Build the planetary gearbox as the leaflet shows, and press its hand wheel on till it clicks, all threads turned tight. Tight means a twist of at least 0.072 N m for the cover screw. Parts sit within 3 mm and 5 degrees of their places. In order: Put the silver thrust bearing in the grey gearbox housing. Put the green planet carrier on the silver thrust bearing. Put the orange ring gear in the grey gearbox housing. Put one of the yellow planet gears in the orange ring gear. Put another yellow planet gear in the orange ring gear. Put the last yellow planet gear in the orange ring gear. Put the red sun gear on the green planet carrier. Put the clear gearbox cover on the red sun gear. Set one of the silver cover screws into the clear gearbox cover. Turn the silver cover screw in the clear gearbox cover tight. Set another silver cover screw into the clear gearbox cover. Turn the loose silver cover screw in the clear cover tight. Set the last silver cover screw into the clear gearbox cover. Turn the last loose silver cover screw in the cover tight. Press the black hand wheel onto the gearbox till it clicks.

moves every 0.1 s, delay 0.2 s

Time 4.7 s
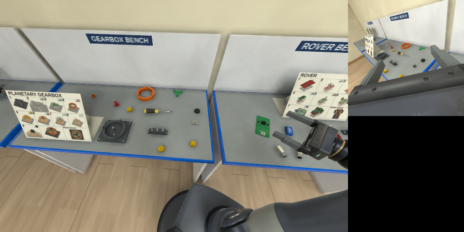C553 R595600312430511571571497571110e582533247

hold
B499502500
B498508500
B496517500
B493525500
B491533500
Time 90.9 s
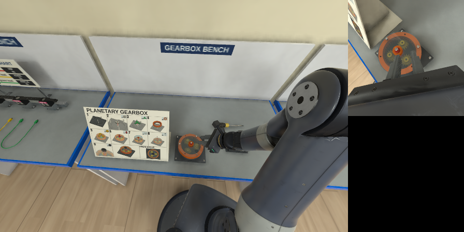C553 R538662330448576538556496583024e561538282

R539506498490504485500
R539507498490503486500
R540508498489503486500
R539509497488504486500
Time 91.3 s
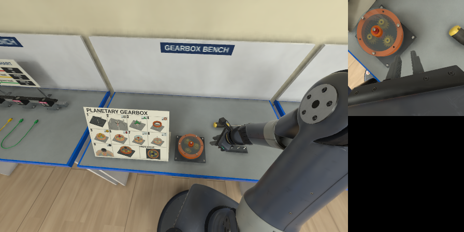C553 R555665330468590529559495580024e562536277

R539509497488504487500
R539510497488503488500
R538511496488503488500
R530510496489502490500
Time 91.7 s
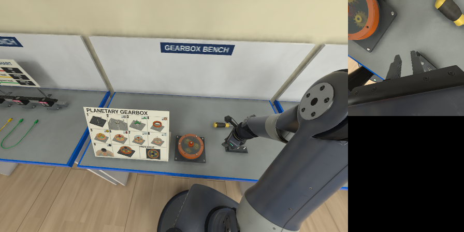C553 R572668329487598514562497578024e564537279

R521507497492501493500
R511504498496501497500
hold
hold
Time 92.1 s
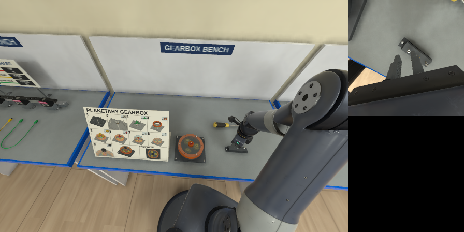C553 R584672328500600501564500577024e567541285

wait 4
R499500499
hold
hold
hold
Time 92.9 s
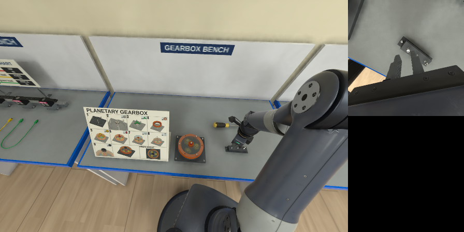C553 R584672328500600501565500576024e568542285

R502506500
R503512502
R504514502
R503514501499500499500
R502513500
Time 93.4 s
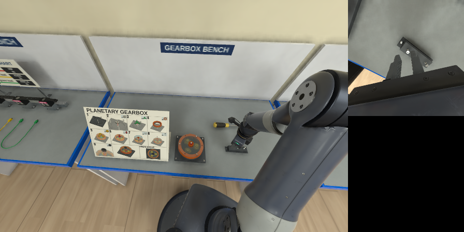C553 R584675328500600501565500576024e569543288

R500510500500500500500
R500504500
hold
R500500499
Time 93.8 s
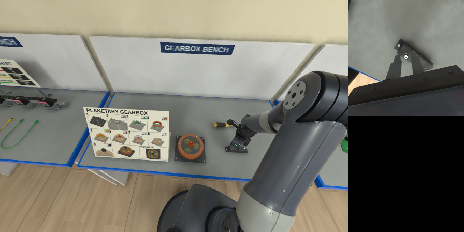C553 R585680329500600500564500576024e570547292

R500500499500500500476
hold
hold
hold
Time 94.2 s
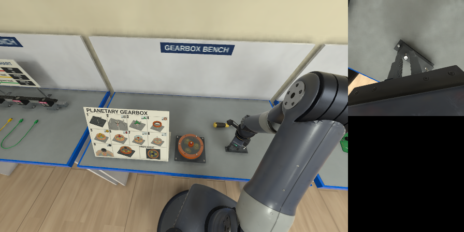C553 R585681329500600500565500576015e570547292

hold
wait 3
R500489499
R500479499500499500500
R496472498500496500500
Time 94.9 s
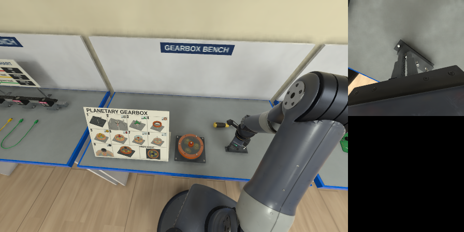C553 R585680329500600499564500576008e570547292

R491472499500492500500
R485478499500487500500
R481487499500484500500
R479491498500482500500
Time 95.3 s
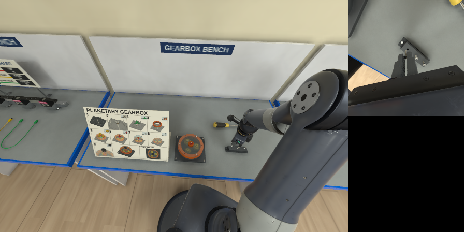C553 R582669329500600500558500582008e566541285

R480493499500482500500
R480494499500482500500
R479495499500481501500
R480495499500481501500
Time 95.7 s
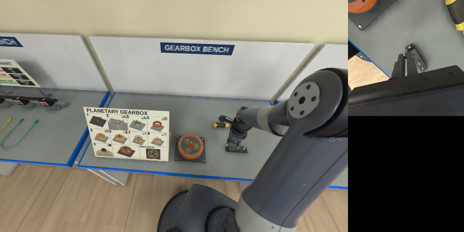C553 R574666329501600500534500594008e561538281

R480495499500482500500
R479495499500482500500
R480496498500482500500
R481497498500482500500
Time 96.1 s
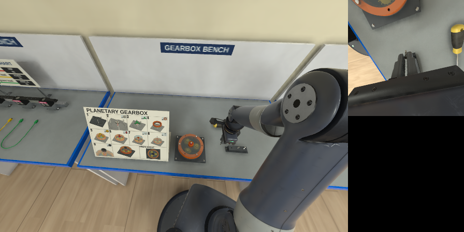C553 R564663329501600500506500600008e557536280

R480497499500482500500
R480497499500482501500
R480497499500482501500
R481497499500482500500
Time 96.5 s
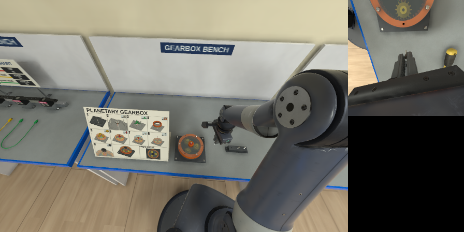C553 R556662328501600500478500598008e552535278

R481498499500482500500
R480500499500481500500
R481501499500482500500
R485504499500486500500
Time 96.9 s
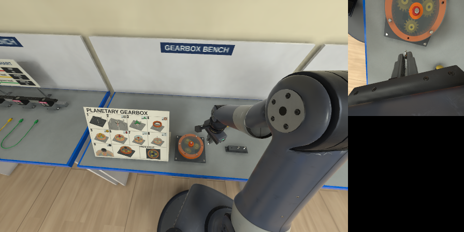C553 R547661328500600500452500588008e549535277

R490507499500487501500
R495506499500473501500
R499502499500456500500
R501500499500448499500
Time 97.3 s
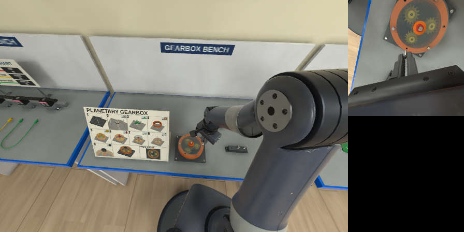C553 R541664328500600500432500573008e546536279

R501499499500446499500
R501499500500446500500
R501499500500447500500
R501500499500446500500
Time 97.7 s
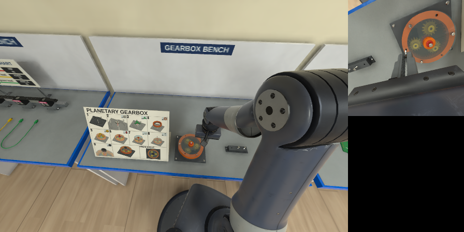C553 R541664328500600500400500504008e545536279

R500500499500446499500
R500499499500446499500
R501499499500446500500
R501499499500446500500
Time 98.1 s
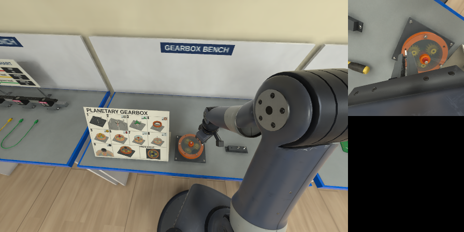C553 R541664328501600500428500431008e545536280

R501500499500446500500
R500500499501446500500
R500500500501446500500
R501499500500447499500
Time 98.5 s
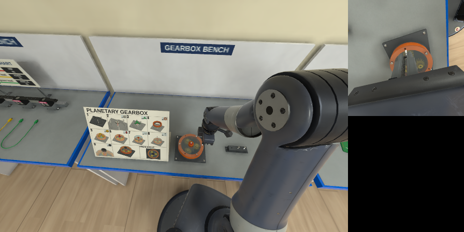C553 R541664328500600500501500400008e545536280

R501499499500446499500
R500499499500446500500
R500499499500448500500
R501500499500460500500
